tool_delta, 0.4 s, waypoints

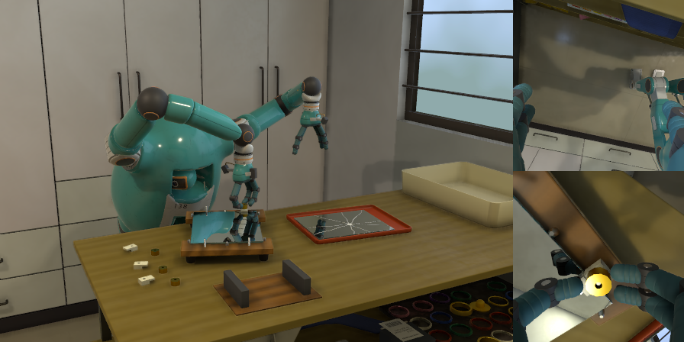R -40 577 1731, 1 100 -1, 52 0 86, 25, tips 0 -22 130, 12 19 131, -12 21 132. L 204 469 2120, 0 100 1, -79 0 -61, 126, tips 0 75 145, 12 -74 147, -12 -74 147. Base. Camera 640, 0 26 97, 100 0 0

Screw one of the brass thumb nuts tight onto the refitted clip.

R500500500500500488504t500499500i500504500m500502499 L500500500 B500500500
